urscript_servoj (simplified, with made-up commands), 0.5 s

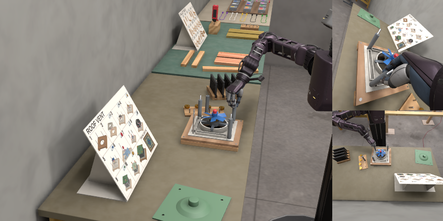R joints 94 66 -104 132 61 -45 42, 424 -123 124, 1 10 -100, 80 60 7, 9, tips 14 27 105, 18 51 107, 3 48 105, -8 34 56, -18 33 50. Torso joints 674. Base. Camera 798 1691 951, -3 -90 -43, -100 2 2
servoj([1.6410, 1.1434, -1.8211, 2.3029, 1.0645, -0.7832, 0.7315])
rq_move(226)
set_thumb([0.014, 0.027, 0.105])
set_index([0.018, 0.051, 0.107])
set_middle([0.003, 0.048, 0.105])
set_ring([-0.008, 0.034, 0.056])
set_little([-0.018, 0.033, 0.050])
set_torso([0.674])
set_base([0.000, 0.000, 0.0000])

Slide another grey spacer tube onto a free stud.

servoj([1.6408, 1.1425, -1.8279, 2.3032, 1.0551, -0.7793, 0.7376])
rq_move(202)
set_thumb([0.013, 0.023, 0.104])
set_index([0.017, 0.055, 0.106])
set_middle([0.003, 0.053, 0.105])
set_torso([0.675])
